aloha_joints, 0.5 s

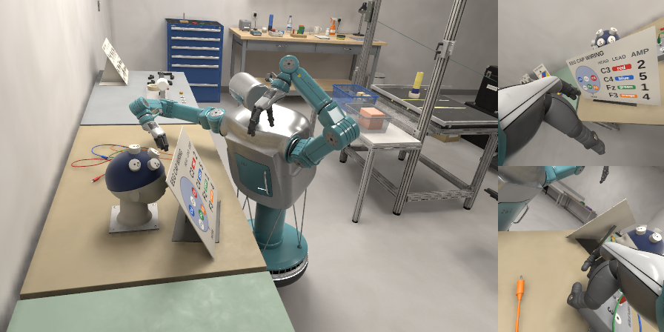R joints 90 83 -47 114 134 -76 -38, 471 -279 82, -13 25 -96, 30 93 21, 17, tips 17 25 106, 17 69 108, 6 43 74. L joints 167 45 -69 108 111 -115 70, 428 194 327, 0 0 -100, -100 0 0, 96, tips 15 12 123, 21 -106 124, 4 -106 125. Torso joints 34. Base. Camera 1436 920 793, -71 -54 -45, -63 77 8
[2.911, 0.779, -1.208, 1.889, 1.934, -2.009, 1.225, 1.00, 0.015, 0.012, 0.123, 0.021, -0.106, 0.124, 0.004, -0.106, 0.125, 1.579, 1.449, -0.823, 1.983, 2.340, -1.328, -0.661, 0.18, 0.017, 0.025, 0.106, 0.017, 0.069, 0.108, 0.006, 0.043, 0.074, 0.034, 0.000, 0.000, 0.000]

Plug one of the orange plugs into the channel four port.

[2.911, 0.778, -1.208, 1.889, 1.934, -2.009, 1.225, 1.00, 0.015, 0.012, 0.123, 0.021, -0.106, 0.124, 0.004, -0.106, 0.125, 1.579, 1.450, -0.823, 1.983, 2.340, -1.328, -0.662, 0.17, 0.017, 0.025, 0.106, 0.016, 0.069, 0.108, 0.006, 0.043, 0.074, 0.034, 0.037, 0.052, -0.191]
